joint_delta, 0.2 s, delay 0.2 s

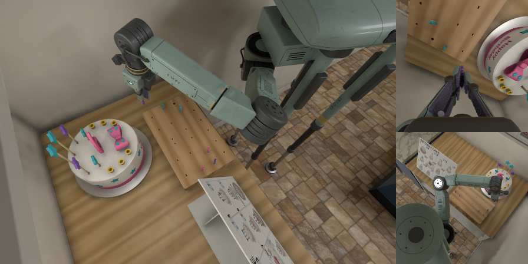R joints -74 110 66 107 63 93 -4, 668 74 1037, 15 -13 -98, 61 79 -1, 7. Torso joints 610. Base. Camera 553 539 1591, -9 -46 -88, -99 16 1

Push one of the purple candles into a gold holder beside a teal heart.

R611513561276544532621494 B500500500
